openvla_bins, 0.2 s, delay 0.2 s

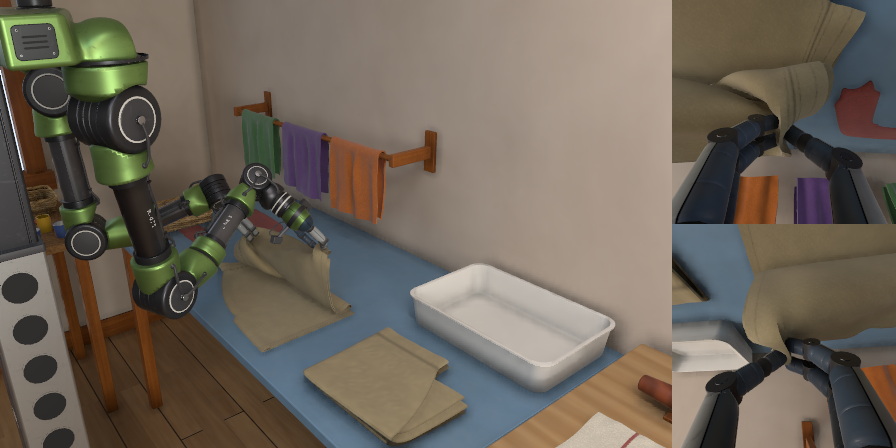R -36 53 1504, 52 60 61, -59 -26 76, 0, tips 0 -5 141, 12 9 145, -12 8 144. L -256 31 1770, 46 62 63, -59 -31 74, 0, tips 0 7 142, 12 -9 144, -12 -9 145. Base. Camera 811, -3 -93 -38

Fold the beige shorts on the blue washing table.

112 140 121 132 130 124 0 128 128 128 128 128 128 128 128 128 124 134 128 132 130 122 0 128 128 128 128 128 128 128 128 128 128 128 128
